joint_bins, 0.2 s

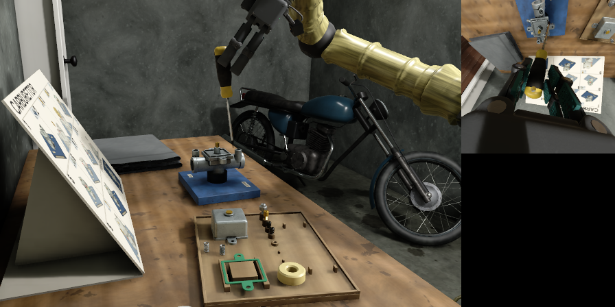R joints 115 52 99 120 85 99 -106, 674 -199 1108, 55 -8 -83, 15 99 0, 33. Torso joints 448. Camera 746 655 1164, -8 -96 -28, -100 8 1

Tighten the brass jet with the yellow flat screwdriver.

146 112 98 115 166 130 172 0 127
